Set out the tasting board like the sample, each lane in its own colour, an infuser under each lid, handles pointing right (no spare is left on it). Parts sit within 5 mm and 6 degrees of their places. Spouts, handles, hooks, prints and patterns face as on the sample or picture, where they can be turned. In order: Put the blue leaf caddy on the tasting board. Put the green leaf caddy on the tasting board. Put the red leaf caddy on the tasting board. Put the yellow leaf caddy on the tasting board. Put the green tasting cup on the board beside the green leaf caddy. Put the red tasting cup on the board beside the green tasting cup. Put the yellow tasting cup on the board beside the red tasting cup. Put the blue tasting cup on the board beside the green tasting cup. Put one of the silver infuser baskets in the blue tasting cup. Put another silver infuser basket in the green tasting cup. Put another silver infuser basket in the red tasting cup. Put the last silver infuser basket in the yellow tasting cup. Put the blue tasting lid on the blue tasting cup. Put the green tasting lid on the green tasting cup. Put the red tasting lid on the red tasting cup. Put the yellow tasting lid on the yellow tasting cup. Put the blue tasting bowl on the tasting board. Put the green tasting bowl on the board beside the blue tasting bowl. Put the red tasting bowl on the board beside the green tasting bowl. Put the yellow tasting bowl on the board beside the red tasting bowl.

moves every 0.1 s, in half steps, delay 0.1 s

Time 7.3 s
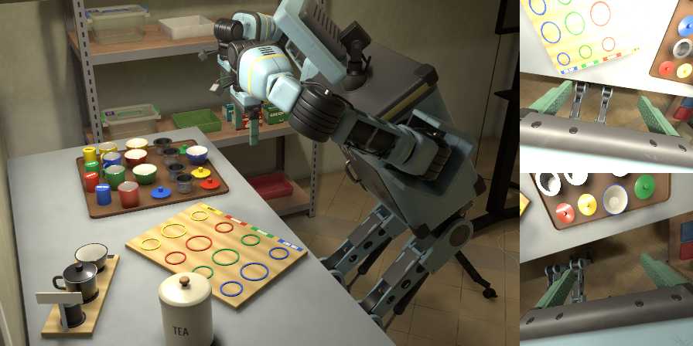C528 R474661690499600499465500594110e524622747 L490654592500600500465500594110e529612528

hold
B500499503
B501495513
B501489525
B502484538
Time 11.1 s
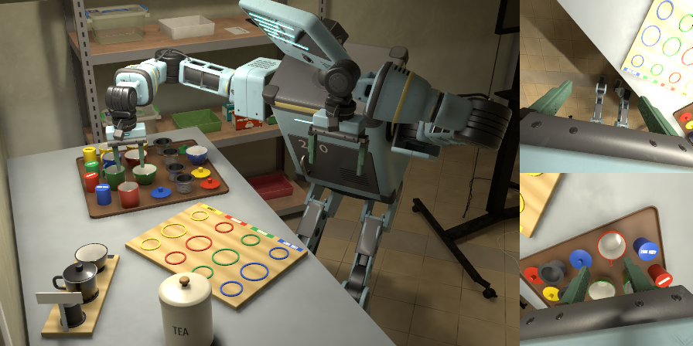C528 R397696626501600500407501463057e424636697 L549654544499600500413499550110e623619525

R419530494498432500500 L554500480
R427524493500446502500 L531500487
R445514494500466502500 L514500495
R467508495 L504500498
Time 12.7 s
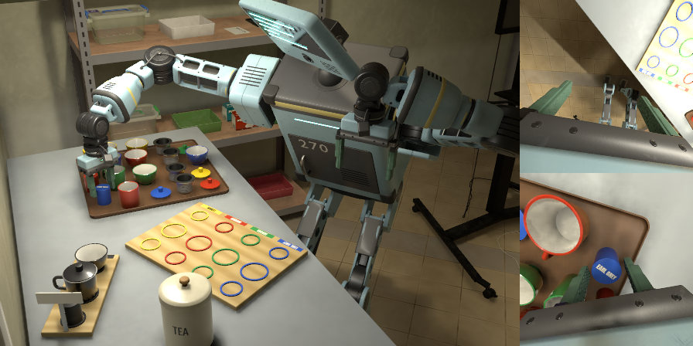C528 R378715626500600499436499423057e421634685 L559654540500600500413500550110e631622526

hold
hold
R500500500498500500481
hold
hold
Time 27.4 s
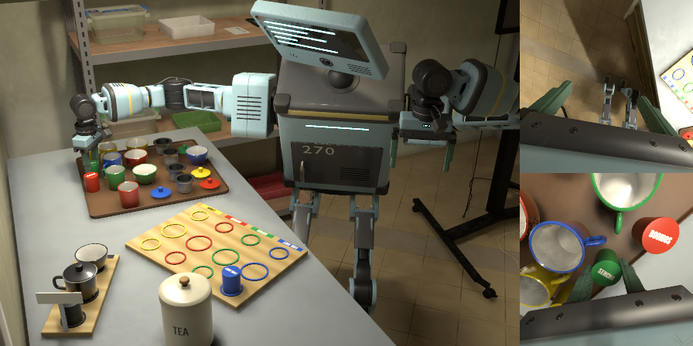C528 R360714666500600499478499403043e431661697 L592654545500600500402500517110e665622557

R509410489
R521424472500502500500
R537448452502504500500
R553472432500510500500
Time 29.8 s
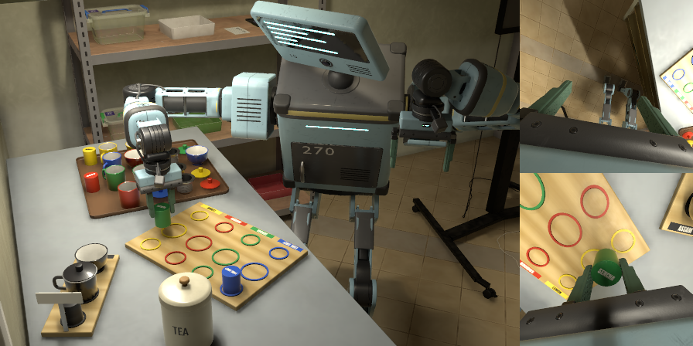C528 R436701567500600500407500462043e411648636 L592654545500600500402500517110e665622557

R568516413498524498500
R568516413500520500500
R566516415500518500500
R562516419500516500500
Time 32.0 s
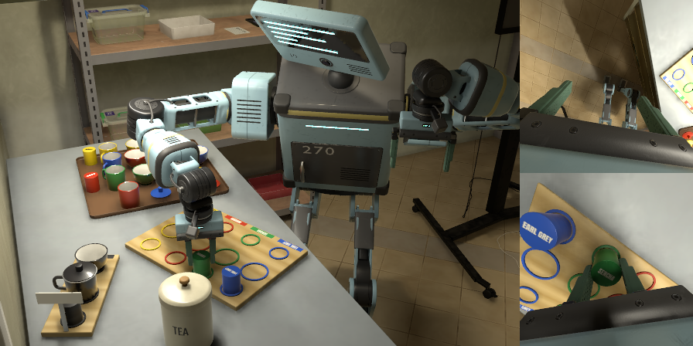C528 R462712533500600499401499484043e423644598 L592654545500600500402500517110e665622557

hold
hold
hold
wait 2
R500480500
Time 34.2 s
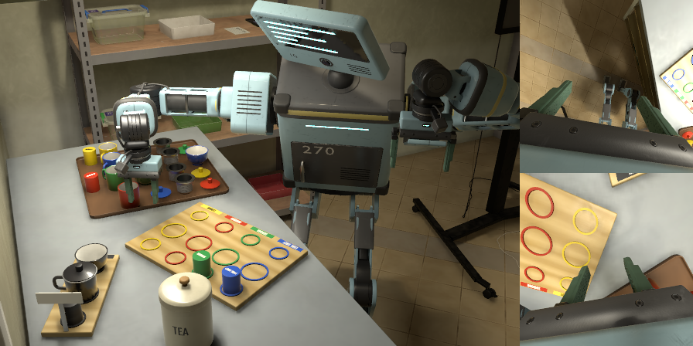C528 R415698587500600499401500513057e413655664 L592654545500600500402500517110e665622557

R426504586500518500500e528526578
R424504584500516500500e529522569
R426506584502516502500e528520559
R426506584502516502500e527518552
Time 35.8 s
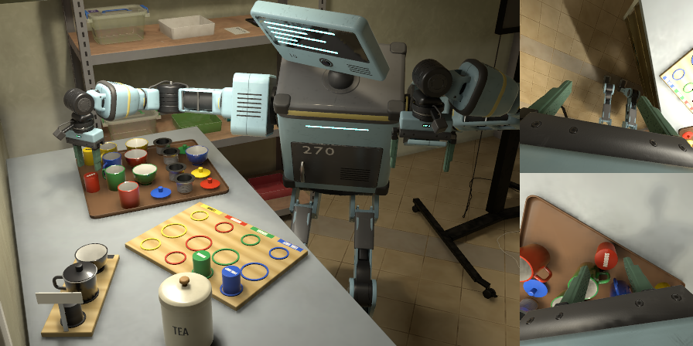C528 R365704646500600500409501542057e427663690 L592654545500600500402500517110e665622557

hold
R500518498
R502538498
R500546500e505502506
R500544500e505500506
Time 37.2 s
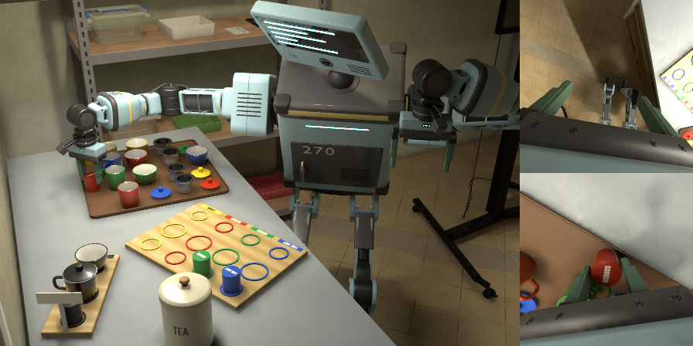C528 R365716646500600500409500542043e428665691 L592654545500600500402500517110e665622557

hold
R500500500500500500492
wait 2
R502480498500500500490
R504458496
R513442485
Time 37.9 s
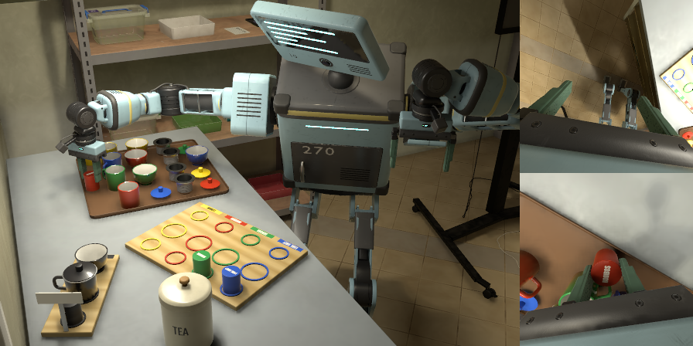C528 R365712645500600500409500542043e427665691 L592654545500600500402500517110e665622557

R525436471500502500500
R543442447500510500500
R557452430500520500500e489472491
R566462419500530498500e487470487
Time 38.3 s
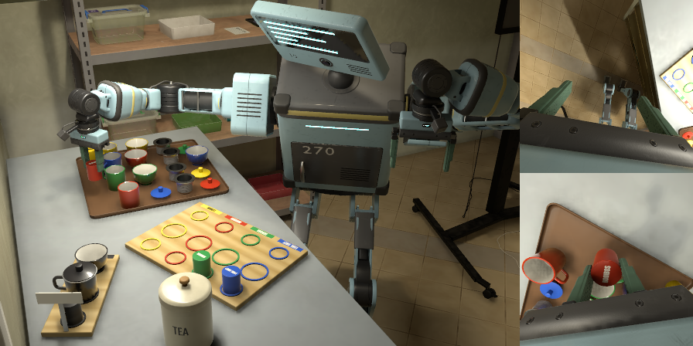C528 R374700635499600500413500549043e426661689 L592654545500600500402500517110e665622557

R570470417500534498500
R570478415500538500500
R570486415500542500500
R572496412498546498500
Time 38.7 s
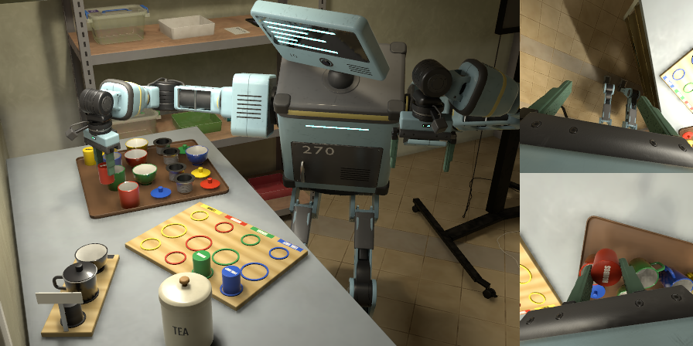C528 R388694616499600500430499571043e422659683 L592654545500600500402500517110e665622557

R572504412498548498500
R572510414498548498500
R570516415500548500500
R570518415500548500500
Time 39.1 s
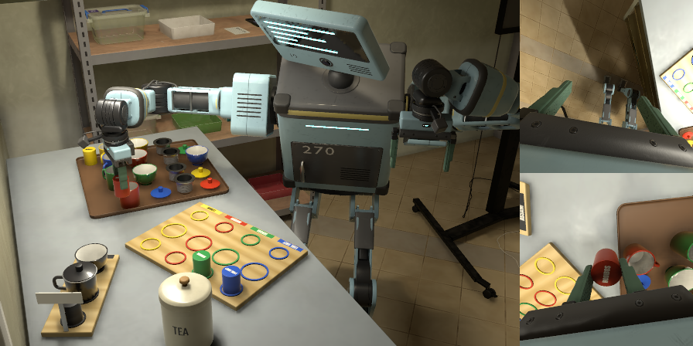C528 R404696597500600500459500591043e416657672 L592654545500600500402500517110e665622557

R570520417498548500500
R570520417498548498500
R570520417498548498500
R570520415500544500500
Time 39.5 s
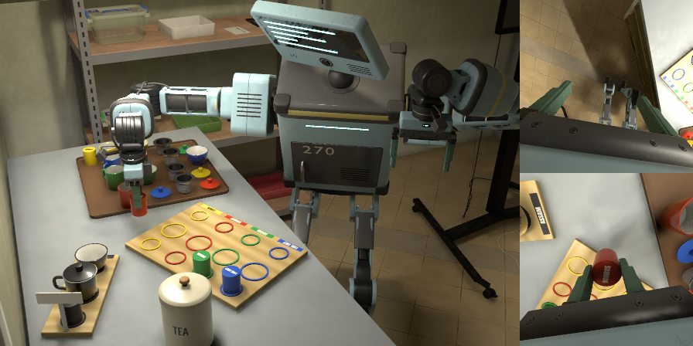C528 R419700579500600500494500600043e412652655 L592654545500600500402500517110e665622557

R568520415500542500500
R568520415498540500500
R568520419498536500500e506484403 Le500500500
R565520423500528498500
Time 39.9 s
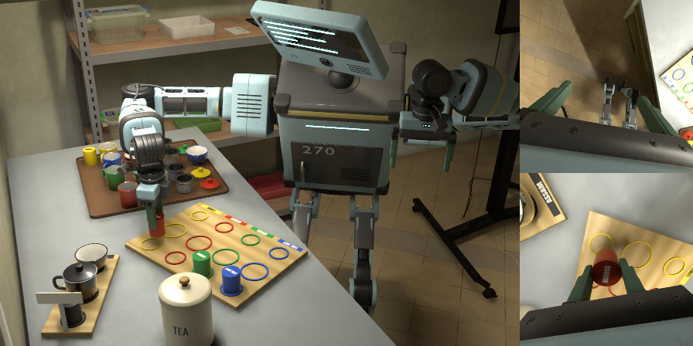C528 R433705560499600500523500597043e411647634 L592654545500600500402500517110e665622557

R557518430500520498500
R541512450498512500500
R525506469
R511502487
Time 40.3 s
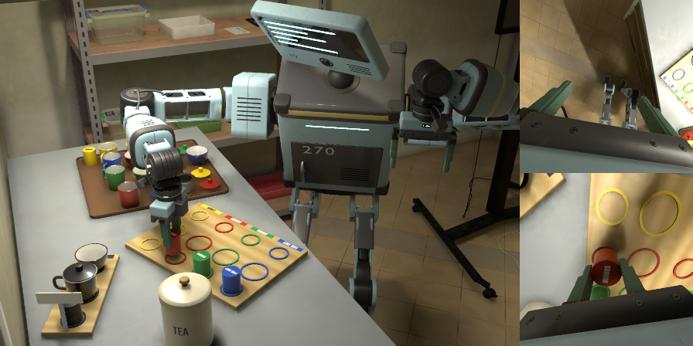C528 R443708549500600500532500595043e414645620 L592654545500600500402500517110e665622557

hold
hold
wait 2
R500508498
R502516498
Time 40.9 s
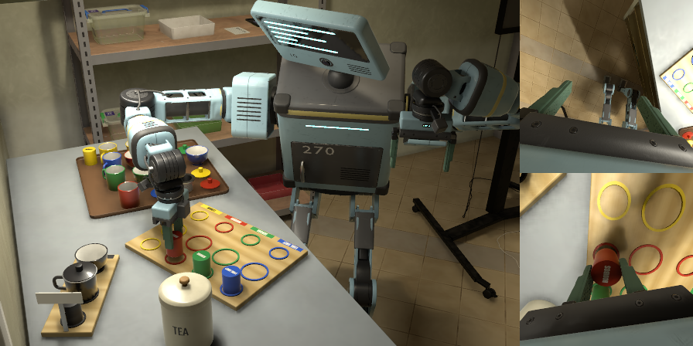C528 R443708548500600500532501595043e414645619 L592654545500600500402500517110e665622557

R502518500
R500514500
R500510500
R500508500
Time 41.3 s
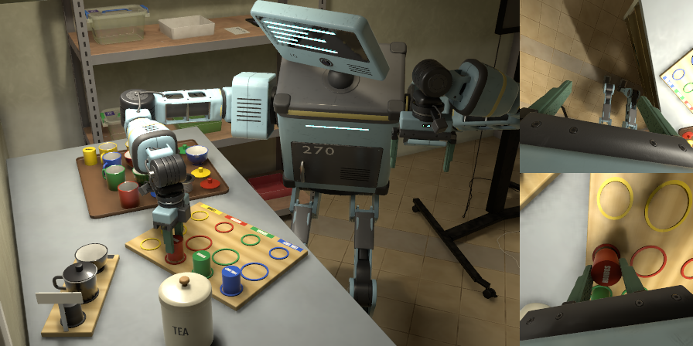C528 R443711548500600500532500595043e414646619 L592654545500600500402500517110e665622557

hold
hold
hold
R500500500500500500511
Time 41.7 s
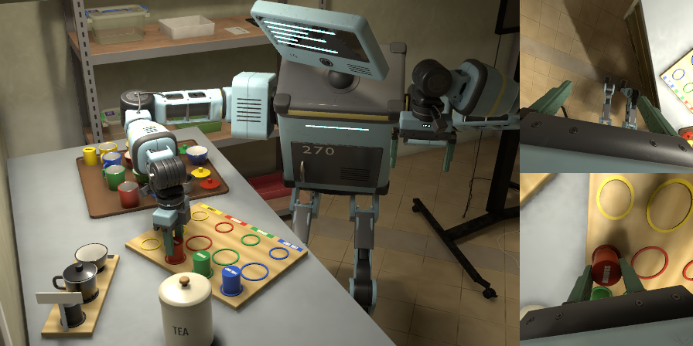C528 R443712548500600500532500595043e414646618 L592654545500600500402500517110e665622557

hold
hold
hold
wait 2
R500478500
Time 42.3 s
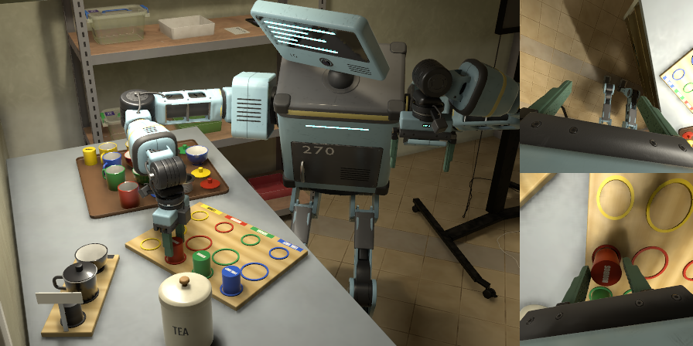C528 R443712548500600500532500595054e414646618 L592654545500600500402500517110e665622557

R500454500
R496432504
R491424513e496486519
R474438541500498500500e489498547
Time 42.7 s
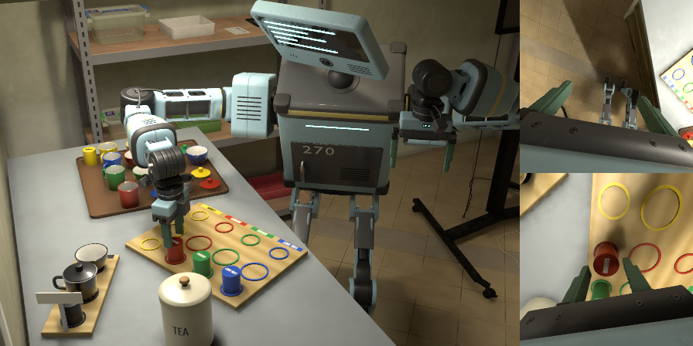C528 R443701549500600499532501595054e414643621 L592654545500600500402500517110e665622557

R455462569502494502503e484508576
R442484586502490500500e482522598
R439500593500486500500
R439506595500484500500
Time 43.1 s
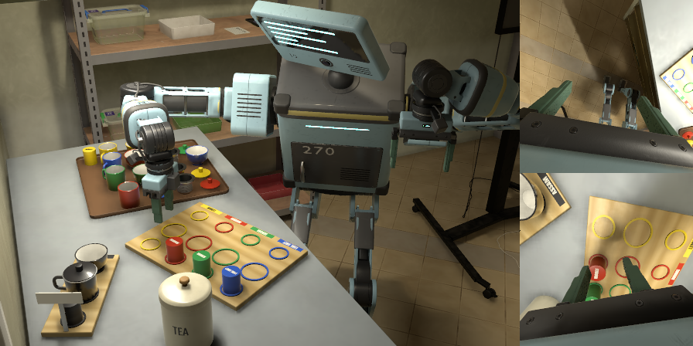C528 R433694564500600500527500596054e411647641 L592654545500600500402500517110e665622557

R439506595500482500500
R439506595502480500500
R439506595502480502500
R439506593502478502500
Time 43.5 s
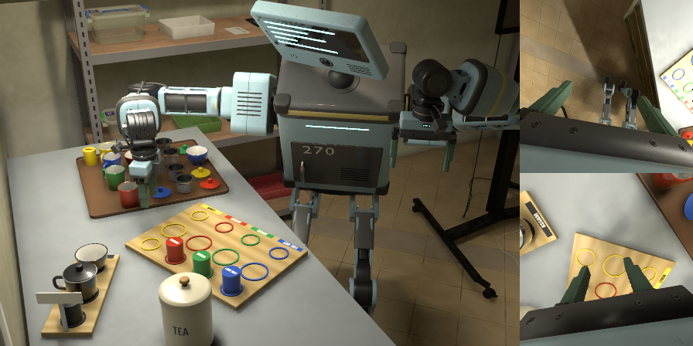C528 R420696585500600499513501599057e413655663 L592654545500600500402500517110e665622557

R437506593500478500500e531526585
R437506593500476500500e537526585
R437504595502476502500e538524575
R439506593502476500500e537510567
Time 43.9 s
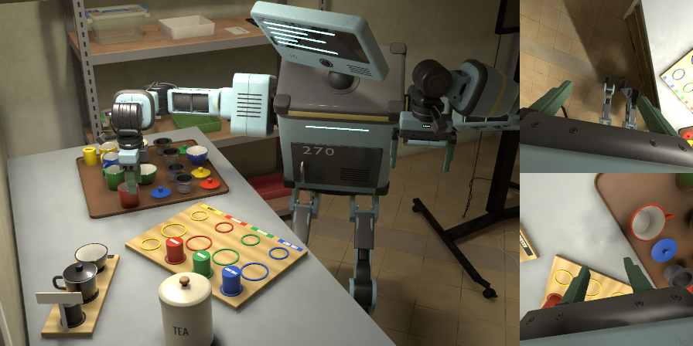C528 R407697605500600499496501600057e421661681 L592654545500600500402500517110e665622557

R439508595502476500500e539496566
R439504595500474502500e540498560
R437504595500474502500e537506549
R437506593502474500500e530504537
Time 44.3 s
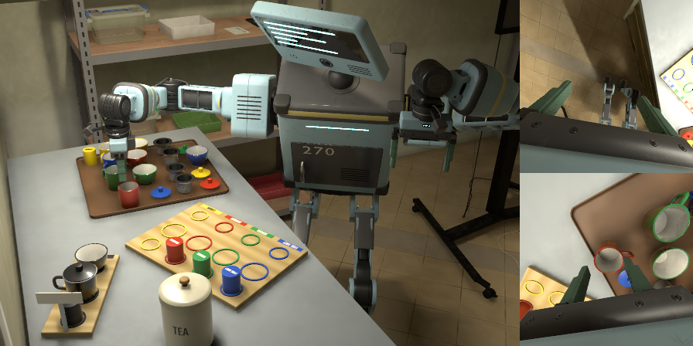C528 R392699629500600499475501597057e430662694 L592654545500600500402500517110e665622557

R437506593502476500500e530500535
R439506595500476500500
R439504595500476502500
R437506593502478502500
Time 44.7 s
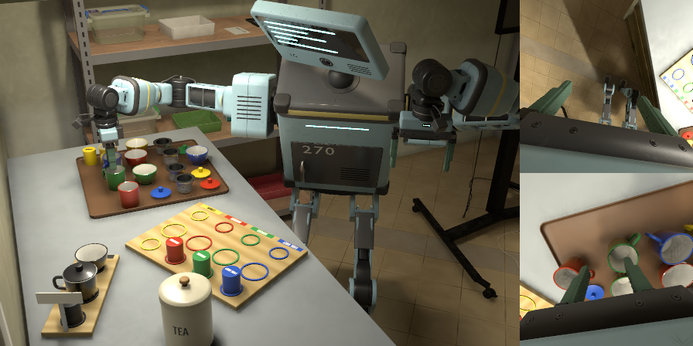C528 R379700650500600499458501591057e435662700 L592654545500600500402500517110e665622557

R437506593502478500500
R437506593500478500500
R437504595500480502500
R439506593502482502500
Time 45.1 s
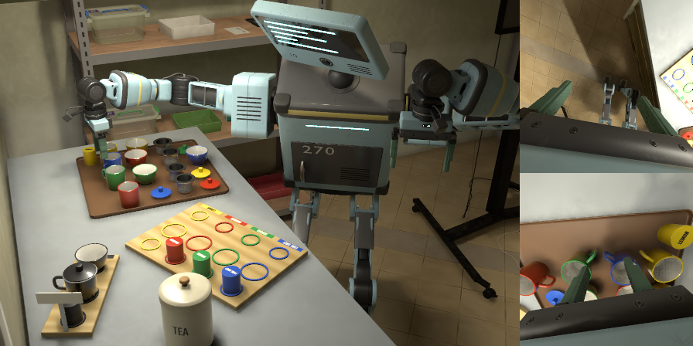C528 R366702670501600499445501583057e435660701 L592654545500600500402500517110e665622557

R439506591502484502500
R440508584502488502500
R447510576502490502500
R461510554
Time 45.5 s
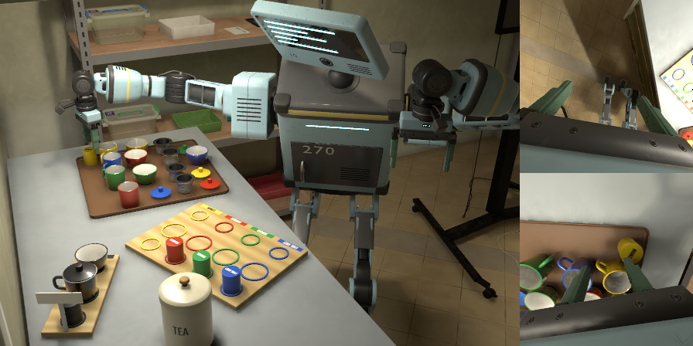C528 R355703687500600499438501578057e430657696 L592654545500600500402500517110e665622557

R475508533
R487504513
R496502502500500500500
hold
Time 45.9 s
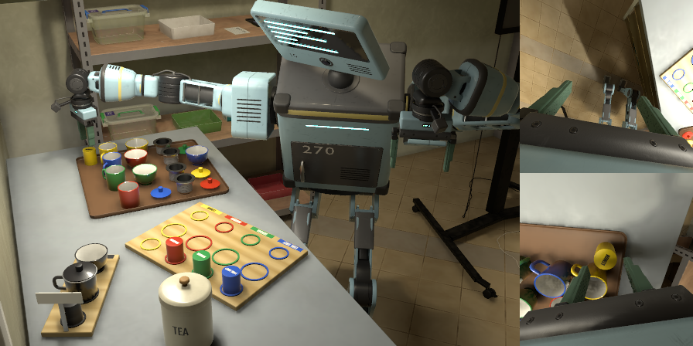C528 R351705694500600500437500577057e428656693 L592654545500600500402500517110e665622557

hold
R500518498
R502538498
R502546498
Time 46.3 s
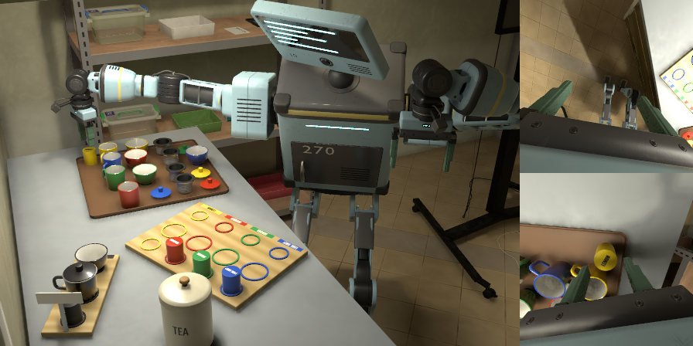C528 R351709693500600500436500577057e428658693 L592654545500600500402500517110e665622557

R502544498
R500534498
R500522500
R500512500
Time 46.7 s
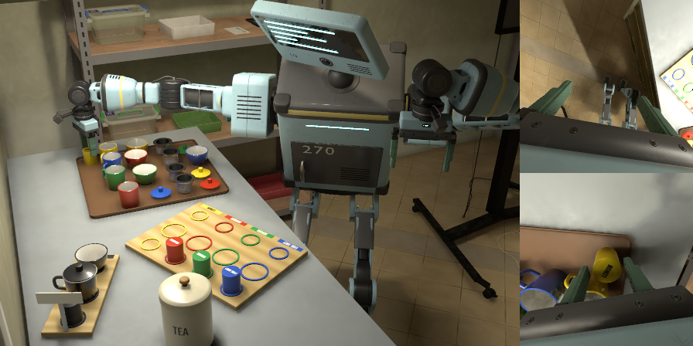C528 R351716693500600500436500577057e428661693 L592654545500600500402500517110e665622557

R500504500
R500500500500500498500
hold
R500500500500500500500
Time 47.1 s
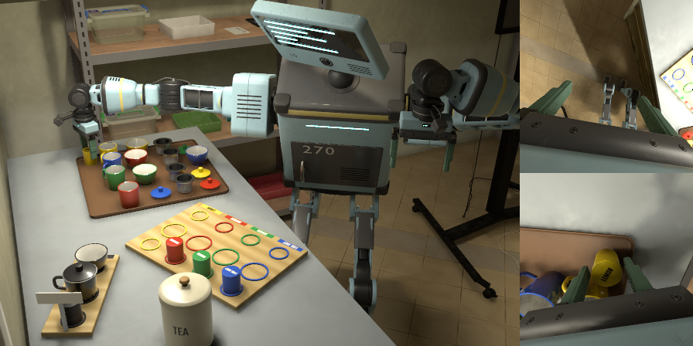C528 R351717693501600500437501577057e428661692 L592654545500600500402500517110e665622557

hold
hold
R500500500500500500481
hold
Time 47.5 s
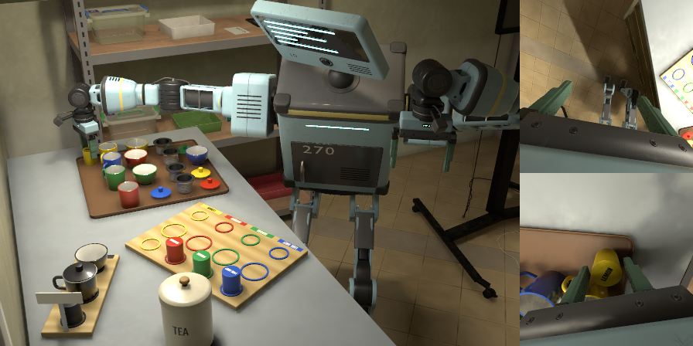C528 R351717693501600500437501577057e428662693 L592654545500600500402500517110e665622557

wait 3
R500500500500500500492
hold
hold
R500478500500500500490
